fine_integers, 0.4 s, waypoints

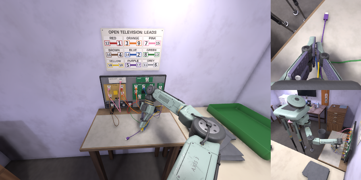R 687 -72 66, -46 35 -82, 74 65 -14, 1. Base. Head -3 27. Camera 248 -5 560, 89 -5 -45, -5 -100 0
68743,-7185,6648,-10944,-22926,-1614,94,0,0,0,-540,4704

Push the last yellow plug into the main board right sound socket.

71238,-9662,7739,-11782,-27472,-421,2400,2,1,1,-535,4705
